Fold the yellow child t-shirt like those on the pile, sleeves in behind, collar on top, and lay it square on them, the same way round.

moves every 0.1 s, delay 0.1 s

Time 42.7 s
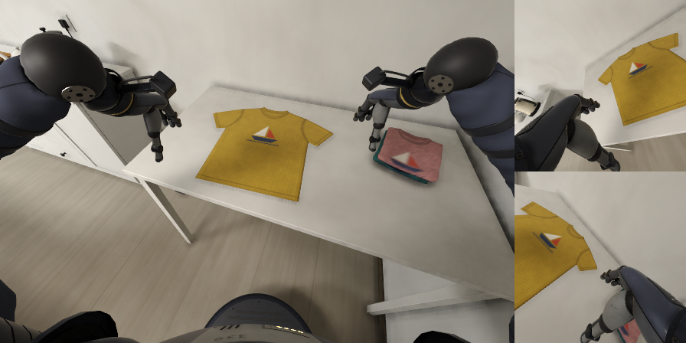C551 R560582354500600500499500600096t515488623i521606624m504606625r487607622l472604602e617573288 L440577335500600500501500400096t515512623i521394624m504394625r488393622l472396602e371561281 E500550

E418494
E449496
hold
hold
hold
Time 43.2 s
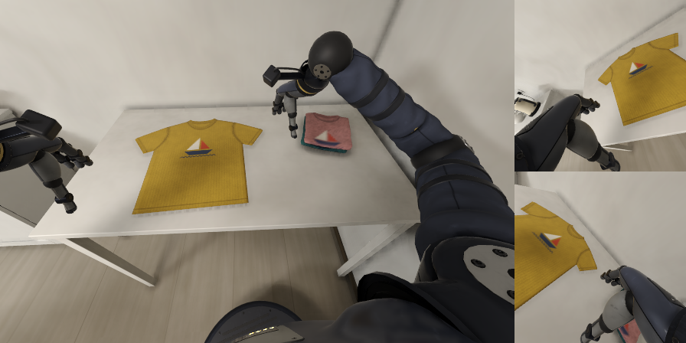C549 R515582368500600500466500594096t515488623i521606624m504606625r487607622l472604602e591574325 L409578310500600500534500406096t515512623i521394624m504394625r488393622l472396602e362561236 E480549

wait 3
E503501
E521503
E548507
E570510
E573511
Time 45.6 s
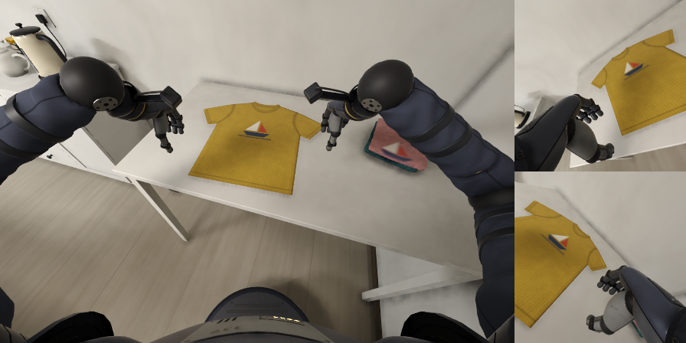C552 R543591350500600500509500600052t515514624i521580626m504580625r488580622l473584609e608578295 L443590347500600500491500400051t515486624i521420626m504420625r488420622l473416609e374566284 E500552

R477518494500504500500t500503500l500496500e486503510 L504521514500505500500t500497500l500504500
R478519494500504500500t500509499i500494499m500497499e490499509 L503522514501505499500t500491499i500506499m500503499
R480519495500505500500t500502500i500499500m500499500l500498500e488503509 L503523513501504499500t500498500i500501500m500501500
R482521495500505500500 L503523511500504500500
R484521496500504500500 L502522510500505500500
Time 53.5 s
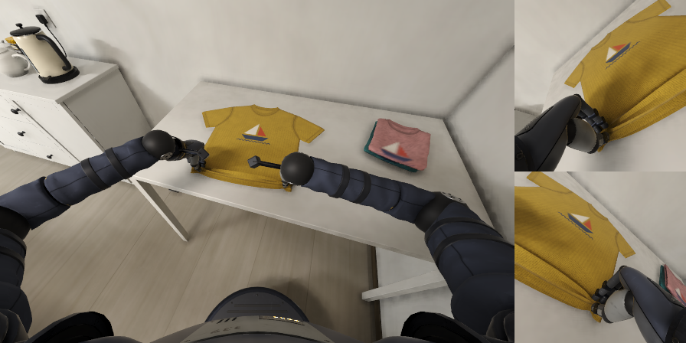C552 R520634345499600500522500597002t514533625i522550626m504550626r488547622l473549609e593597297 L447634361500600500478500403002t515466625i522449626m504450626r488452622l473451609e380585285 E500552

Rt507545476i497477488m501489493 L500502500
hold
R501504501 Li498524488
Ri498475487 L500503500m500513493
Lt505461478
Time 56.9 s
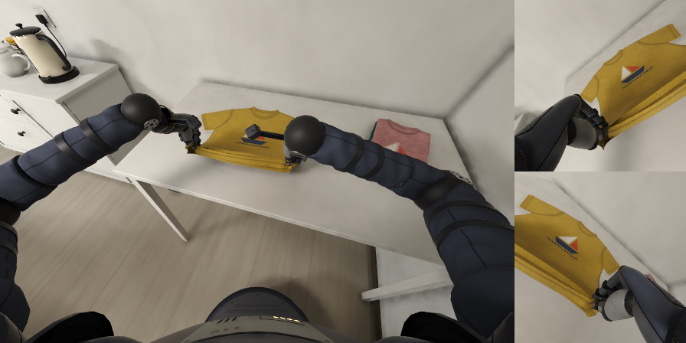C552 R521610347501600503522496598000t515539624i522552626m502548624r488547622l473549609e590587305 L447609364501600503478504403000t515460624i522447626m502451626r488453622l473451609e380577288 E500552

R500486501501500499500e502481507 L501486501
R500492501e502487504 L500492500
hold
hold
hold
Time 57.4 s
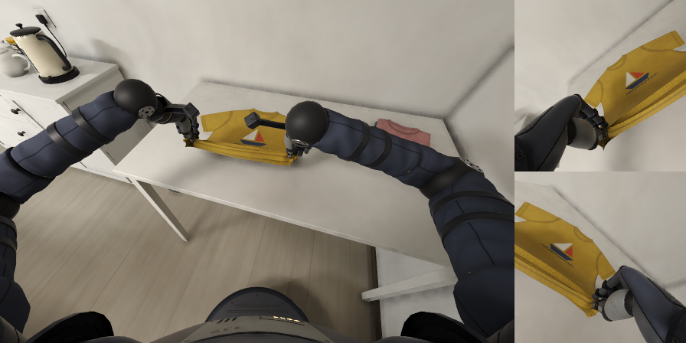C552 R521603348502600505522495597000t515539624i522552626m502548624r488547622l473549609e591581307 L448604365501600504478504403000t515460624i522447626m502451626r488453622l473451609e380575290 E500552

L500500500
hold
R500496499e501495502 L500496500501500500500
R499490498501501500500e501485505 L499490499
R499485497e500479506 L498485498501501500500
R498482496501501500500e500477506 L498483498
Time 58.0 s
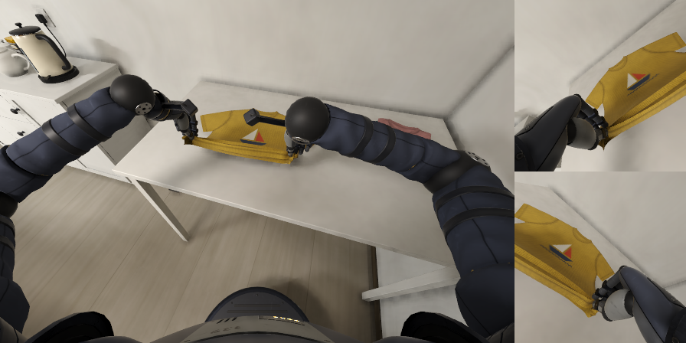C552 R521600348502600506523494597000t515539624i522552626m502548624r488547622l473549609e591577308 L447600365501600505478505403000t515460624i522447626m502451626r488453622l473451609e380574290 E500552

R497482495501501500500e499476506 L498482498501501499500
R497480495501502500500e499473506 L498480498502502499500
R497479495501502500500e499473505 L497479498502502500500
R497478494501501500500e497472504 L497477498502502500500
R496477494501501499500e497471504 L497477498
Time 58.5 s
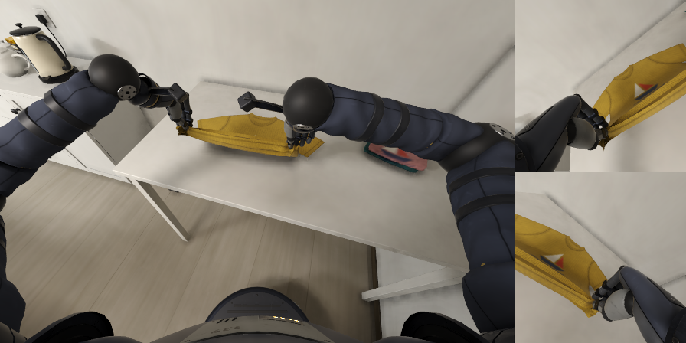C552 R519590345502600508526492596000t515539624i522552626m502548624r488547622l473549609e591564311 L446590364502600508474508404000t515460624i522447626m502451626r488453622l473451609e379571290 E500552

R496476494502502499500e494472504 L497476498501501499500e499493501
R496475494502502500500e493472502 L497475498502502499500e498491500
R495475493501502500500e494470501 L497476498502502499500e498489500
R495474493501502500500e493467500 L497474498502502499500e498488501
R495474493502502499500e493467498 L496474498502502500500
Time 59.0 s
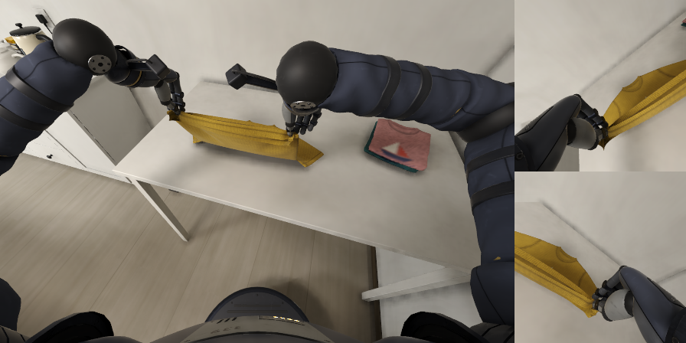C552 R517576342503599511529488595000t515539624i522552626m502548624r488547622l473549609e588548313 L444576363504599511472512405000t515460624i522447626m502451626r488453622l473451609e377565289 E500552

R495474493502502499500e492468497 L496474498502502500500
R494475492502502500500e492468495 L496475498502502499500
R494475492502502500500e493468493 L496475499503502499500
R494475492502502499500e491470493 L496476499502502500500
R493475491502503499500e489469492 L496476499502503500500
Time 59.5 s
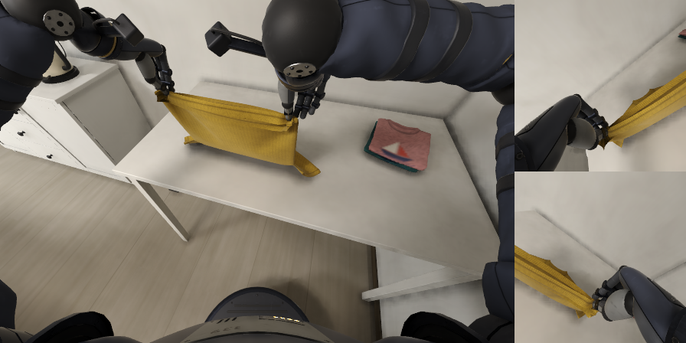C552 R514562338505599515533484593000t515539624i522552626m502548624r488547622l473549609e584529310 L442562363505599516468517407000t515460624i522447626m502451626r488453622l473451609e377560290 E500552

R493477491502504499500e488468490 L496476499502504499500
R492477491502504499500e488468488 L495477499502504498500
R492477491502504499500e487469487 L496477499503504499500
R492477491502504499500e486471486 L496477500503504499500
R492478491502504499500t506540477e486471484 L496478500502504499500
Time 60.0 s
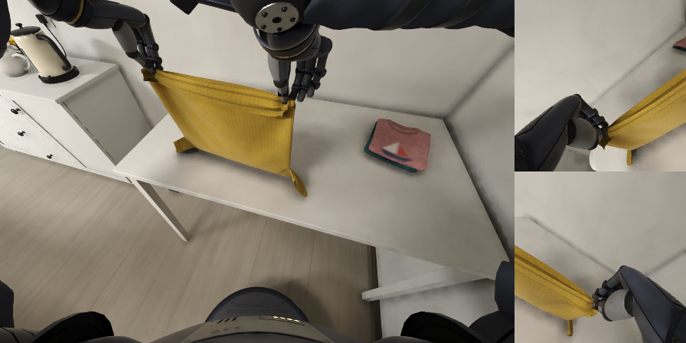C552 R510549333508598519539480590000t515540624i522552626m502548624r488547622l473549609e577512305 L440549362508598519461521410000t515460624i522447626m502451626r488453622l473451609e377556290 E500552

R491479491502504499500e485472482 L495479500502504499500
R491479491502504499500e484473481 L495479499502504499500
R490480490502504498500e484475481 L496480499502504499500
R491480490502504498500e484476480 L496481500503504498500
R491481491502504499500e485477478 L496482500503504498500
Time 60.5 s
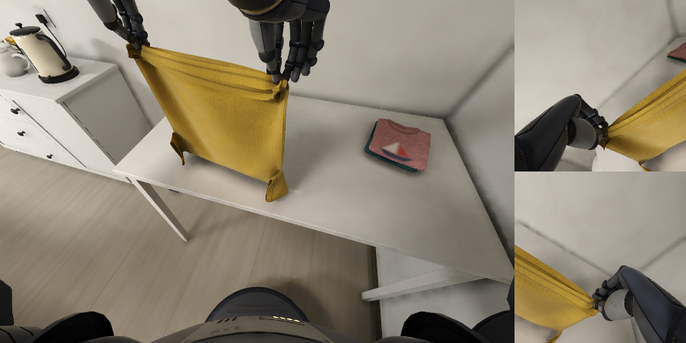C552 R505538328513597522546475585000t515540624i522552626m502548624r488547622l473549609e569497295 L438537362512597522455525414000t516460624i522447626m502451626r488453622l473451609e378552291 E500552

R491482492502504499500e485479478 L496482500502504499500
R491484491502503499500e484481478 L496483500502504499500
R491485491502503499500e484482477 L496484500502504499500
R491485492502504499500e484486480 L496486500502503499500
R491486492502503499500e485489483 L497486500502503499500
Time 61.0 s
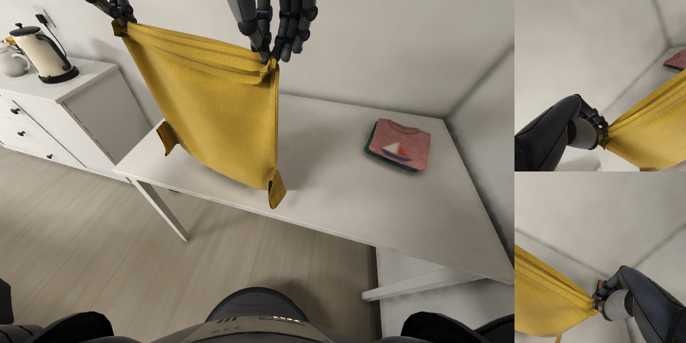C552 R500528324516596524551471581000t515540624i522552626m502548624r488547622l473549609e560486282 L436528363516595525449530419000t516460624i522447626m502451626r488453622l473451609e379549292 E500552

R491487493502503499500e486489482 L497487500502503499500
R492488493502503499500e486490483 L497488500501503500500
R492489493501503500500e488494488 L497490500501503500500
R493490493501503500500 L497490501502502499500
R494492494501502499500 L497491501502502499500
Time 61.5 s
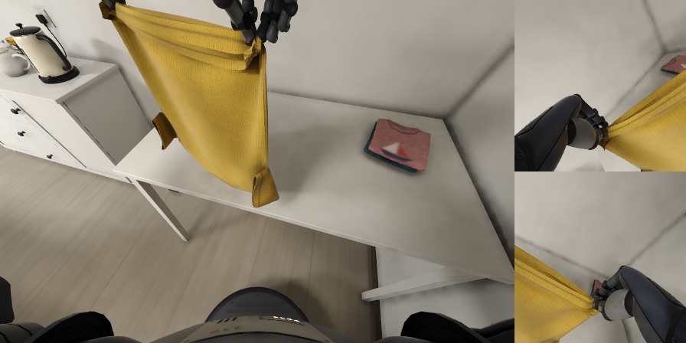C552 R495522320519595526556468577000t515540624i522552626m502548624r488547622l473549609e552480274 L434522363519594527445533423000t516460624i522447626m502451626r488453622l473451609e380546293 E500552

R494493495501502499500 L498492501501502499500
R496494496 L499495500
L499498500500501500500
L500499500
hold
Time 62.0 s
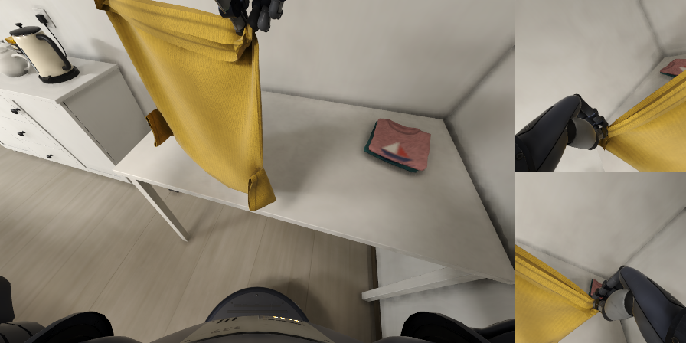C552 R493519318520594527557467575000t515540624i522552626m502548624r488547622l473549609e548480271 L433519363521594528443535425000t516460624i522447626m502451626r488453622l473451609e381545294 E500552

R500500500
hold
hold
hold
hold
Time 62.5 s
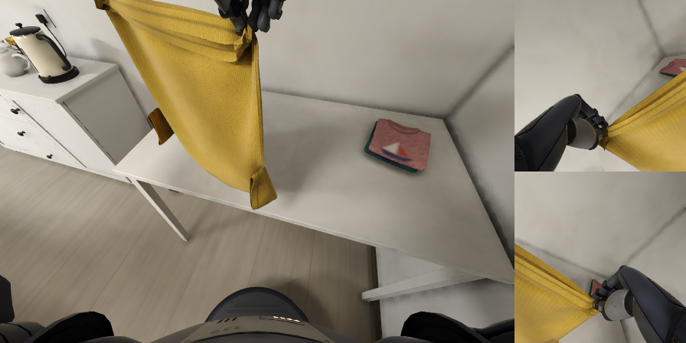C552 R493519318520594527557467575000t515540624i522552626m502548624r488547622l473549609e548480271 L433519363521594528443535425000t516460624i522447626m502451626r488453622l473451609e381545294 E500552

hold
hold
hold
hold
hold
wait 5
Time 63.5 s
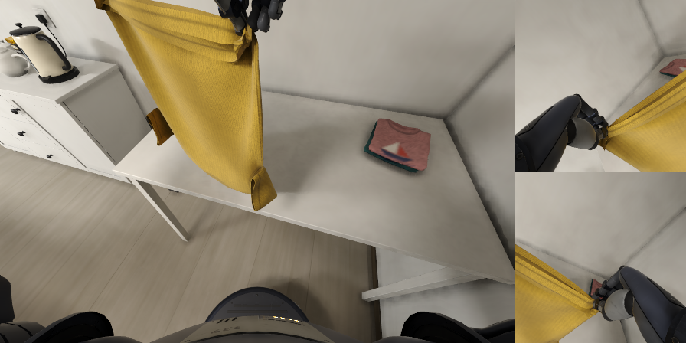C552 R493519318520594527557467575000t515540624i522552626m502548624r488547622l473549609e548480271 L433519363521594528443535425000t516460624i522447626m502451626r488453622l473451609e381545294 E500552

hold
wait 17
R501501500 L501500500
R502505502 L502505502
R503509504501500500500 L504509505
R504512506 L505512507
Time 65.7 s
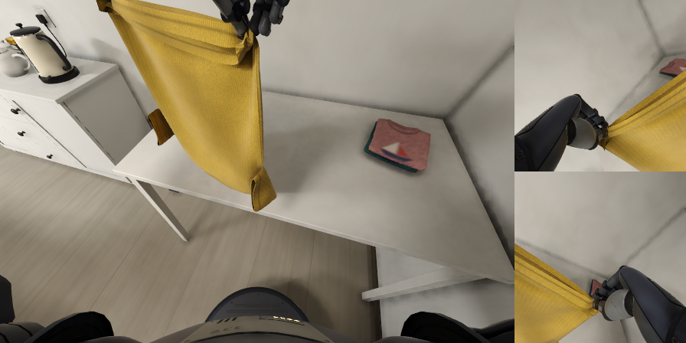C552 R494520319520594527557466575000t515540624i522552626m502548624r488547622l473549609e549480272 L433520364521594528443535425000t516460624i522447626m502451626r488453622l473451609e381545294 E500552

R505512508 L506512508
R507510509500500499500 L507510510
R509508510 L509508511
R511506513 L510506513
R512505515 L512504516
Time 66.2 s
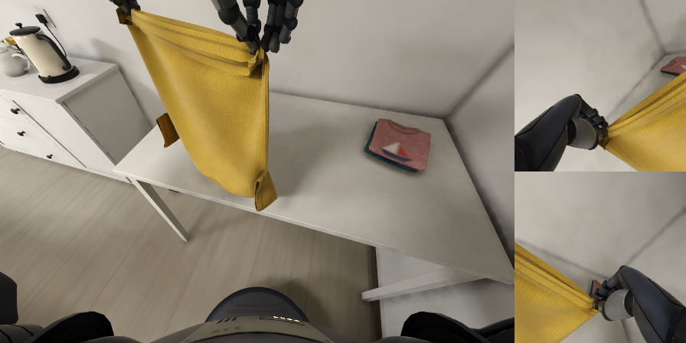C552 R497526324521594528557465575000t515540624i522552626m502548624r488547622l473549609e551481275 L437526369521594527443534425000t516460624i522447626m502452626r488453622l473451609e382548296 E500552

R514504518 L514504518
R515503519 L515504519
R515505518e511503504 L515505518
R514507518 L514506517
R514508517 L513508517
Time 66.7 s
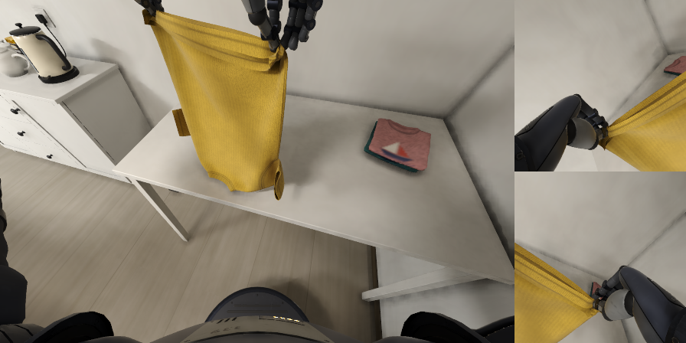C552 R505529334521594527557466575000t515540624i522552626m502548624r488547622l473549609e557483279 L445529379521594527443534425000t516460624i522447626m502452626r488453622l473451609e389548302 E500552

R513511517 L513511517
R513514517 L513515517
R513516516 L513516517
R512516515 L512516516
R512515515 L512515515
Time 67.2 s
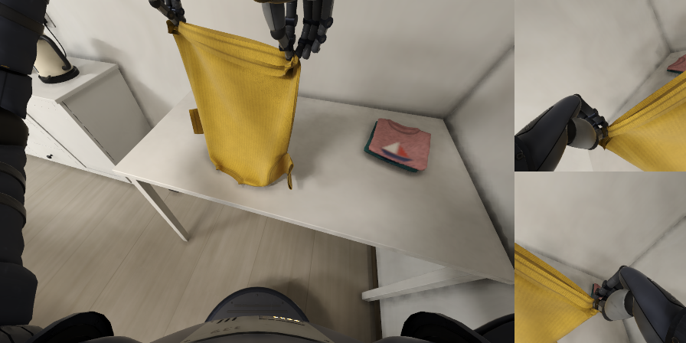C552 R512536343521594527557466575000t515540624i522552626m502548624r488547622l473549609e563487284 L452536389521594527443534425000t516460624i522447626m502452626r488453622l473451609e395550306 E500552

R512515515 L512515515
R512515515 L512515515
R512514515e506505505 L511515514
R511514514 L511514514
R510513512 L510514513
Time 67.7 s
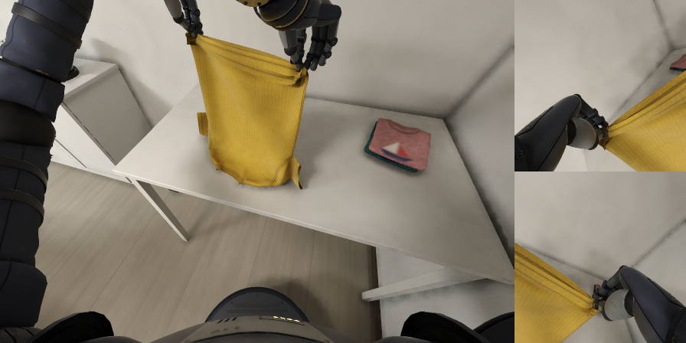C552 R519544352521594527557466575000t515540624i522552626m502548624r488547622l473549609e567491288 L458545397521594527443534425000t516460624i522447626m502451626r488453622l473451609e401553310 E500552

R509514512 L510514512
R509513512 L509513512e508502505
R509512511 L508512511e507501504
R508512510 L507511509e507503503
R507511508 L507511509e507503503
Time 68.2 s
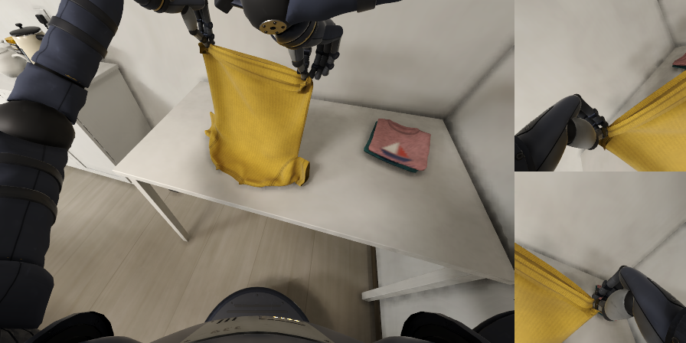C552 R524552358521594527557466575000t515540624i522552626m502548624r488547622l473549609e570495292 L463552404521594527443534425000t516460624i522447626m502452626r488453622l473451609e406555313 E500552

R506509507 L507509508
R505508507 L505508506
R503504504 L503505503
hold
hold
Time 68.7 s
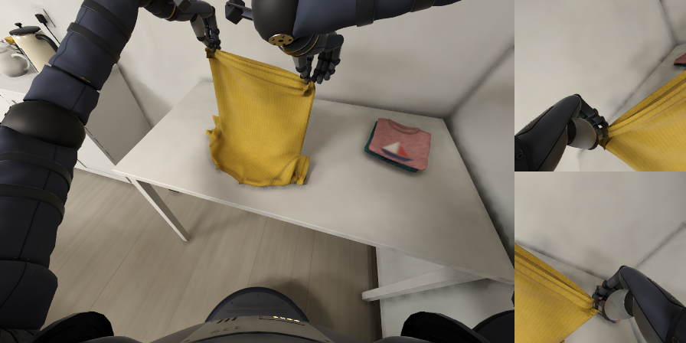C552 R526556362521594527557466575000t515540624i522552626m502548624r488547622l473549609e571497294 L466556407521594527443534425000t516460624i522447626m502451626r488453622l473451609e410556314 E500552

hold
hold
hold
hold
hold
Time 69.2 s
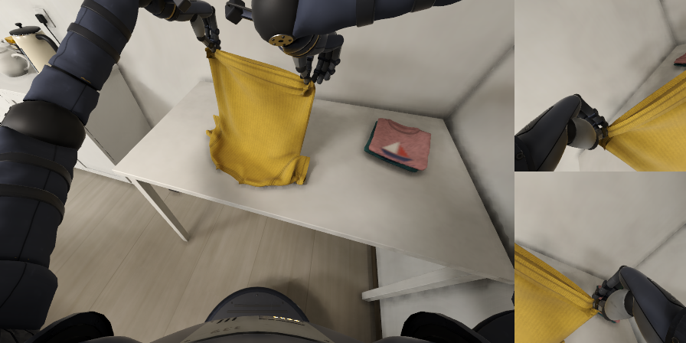C552 R526556362521594527557465575000t515540624i522552626m502548624r488547622l473549609e572497294 L466556407521594528443534425000t516460624i522447626m502452626r488453622l473451609e410556314 E500552

hold
hold
hold
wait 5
R500500499 L499499499 B501500500
R499500497 L499499497 B502500499
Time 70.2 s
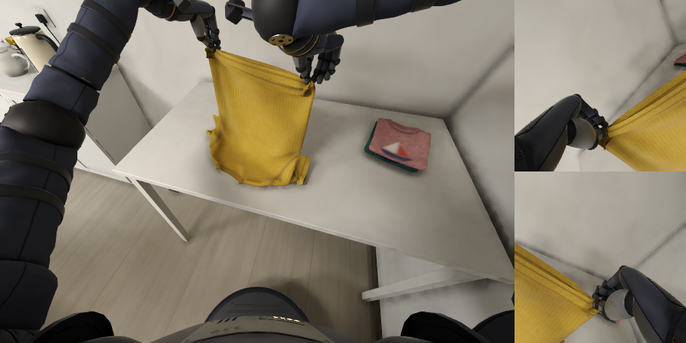C552 R526556362521594527557465575000t515540624i522552626m502548624r488547622l473549609e572497294 L466556407521594528443534425000t516460624i522447626m502452626r488453622l473451609e410556314 E500552

R499500496 L499500496 B504500498
R499500495 L499501495 B505500497
R499500494 L499500494 B506500497
R499499493 L497500492 B507500496
R498499492 L496499490500499500500 B509500495
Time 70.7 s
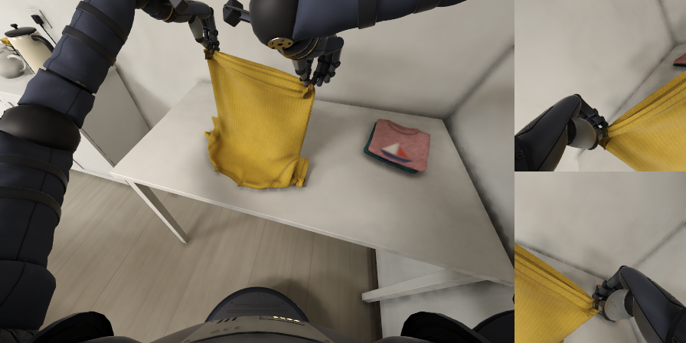C552 R526556359521594527557465575000t515540624i522552626m502548624r488547622l473549609e571497293 L465556404521594528443535425000t516460624i522447626m502452626r488453622l473451609e407557313 E500552

R496500491500499500500 L496500489 B510500495
R496500490 L495500488 B511500495
R495500489500499500500e498494495 L494500487499499500500 B511500494
R495500488500499500500 L493500486 B512500494
R495500486500499500500 L493499484500499500500 B513500493
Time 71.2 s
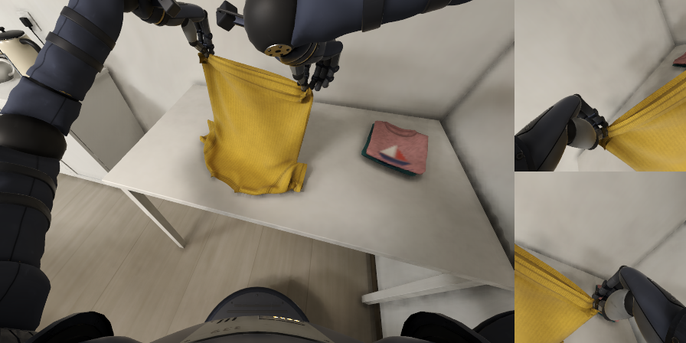C552 R523556354520594528555465576000t515540624i522552626m502548624r488547622l473549609e571495292 L462556398520594528445534424000t516460624i522447626m502452626r488453622l473451609e401559309 E500552

R494499486500499500500 L492499484 B514500493
R494500486500499500500 L492501483500499500500 B515500493
R494500486499498500500 L492501482500499500500 B516500493
R494500485 L491500482499498500500 B516500492
R494500484500499500500 L492499482 B516500492
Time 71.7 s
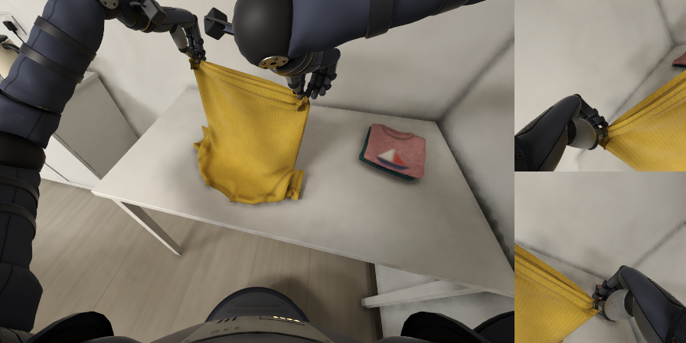C552 R520556346520594528553466577000t515540624i522552626m502548624r488547622l473549609e570493290 L458556388519594529447535423000t516460624i522447626m502452626r488453622l473451609e393562304 E500552

R494500484500499500500 L492499481500499500500 B516500492
R493499484500498500500 L491500480500499500500 B516500492
R493500484e495494494 L491500481500499500500 B517500491
R493500484500499500500 L491500481500498500500 B517500491
R494500484499498500500 L491500481 B516500492
